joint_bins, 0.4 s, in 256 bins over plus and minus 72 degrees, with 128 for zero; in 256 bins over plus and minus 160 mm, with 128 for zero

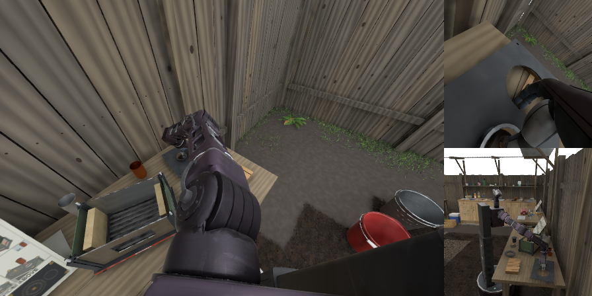R joints 45 74 -83 54 73 -66 124, 295 -628 741, 10 10 -99, -68 -72 -14, 52, tips 13 7 104, 20 72 105, 5 71 105, -8 34 55, -18 33 50. Torso joints 651. Base. Head -85 46. Camera 57 -84 1373, 6 -69 -72, -100 -9 0

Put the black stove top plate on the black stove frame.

128 128 128 128 128 128 128 114 128 135 128 128 121 128 128 121 128 128 128 128 128 128 128 128 128 128 128 128 128
